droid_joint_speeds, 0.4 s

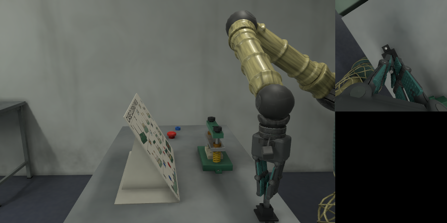R joints 125 4 62 104 122 62 45, 599 193 82, 0 0 -100, 61 -79 1, 11. Torso joints 456. Camera 946 785 439, -14 -96 -22, -99 15 -2

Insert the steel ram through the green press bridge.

[0.16, 0.12, 0.16, -0.05, 0.19, 0.25, -0.08, 1.00, 0.000]
